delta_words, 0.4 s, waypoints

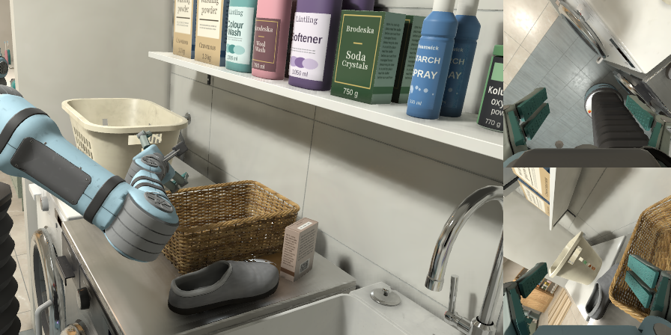R -186 329 1086, 1 10 99, 63 77 -8, 120. L -692 402 1279, 0 100 0, 98 0 -21, 120. Camera 580, 3 30 95, 100 -8 0

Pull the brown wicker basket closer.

R left 63 down 36 away 75 tipnear 22 cw 15 tipleft 4 L right 0
